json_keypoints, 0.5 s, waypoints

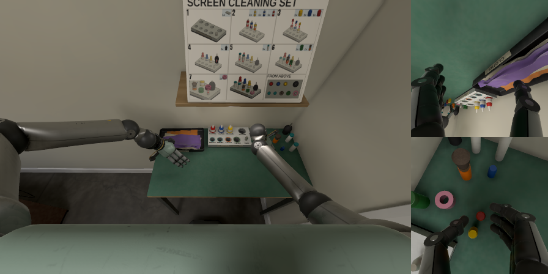R 577 -351 47, 16 -47 -87, -91 -42 6, 39, tips 0 -29 145, 23 27 147, 0 28 146, -23 27 147. L 517 150 94, 23 -39 -89, 85 52 -1, 126, tips 0 75 145, 23 -74 147, 0 -74 147, -23 -74 147. Base. Head 0 54. Camera 128 0 783, 58 0 -81, 0 -100 0
{"right": {"points": [557.3, -294.6, 150.9, 603.8, -338.5, 45.1, 550.0, -363.5, 48.5], "thumb": [0.0, -29.2, 144.8], "index": [23.0, 27.3, 146.5], "middle": [0.0, 27.8, 146.2], "ring": [-23.0, 27.3, 146.6]}, "left": {"points": [489.4, 196.8, 200.5, 579.7, 187.6, 93.2, 454.9, 111.6, 94.2], "thumb": [0.0, 75.4, 144.9], "index": [23.0, -73.8, 146.6], "middle": [0.0, -73.8, 146.8], "ring": [-23.0, -73.9, 146.7]}, "base": [0.0, 0.0, 0.000], "head": [0.001, 0.948]}

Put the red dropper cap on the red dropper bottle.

{"right": {"points": [557.3, -299.1, 137.9, 599.9, -344.7, 32.4, 554.2, -366.1, 35.3], "thumb": [0.0, -23.7, 144.1], "index": [23.0, 22.4, 146.0], "middle": [0.0, 23.3, 145.7], "ring": [-23.0, 22.4, 146.0]}, "left": {"points": [489.5, 196.7, 200.4, 579.7, 187.6, 93.1, 455.0, 111.6, 94.1], "thumb": [0.0, 75.0, 145.2], "middle": [0.0, -73.2, 147.2], "ring": [-23.0, -74.0, 146.8]}, "base": [0.0, -0.1, 0.000]}
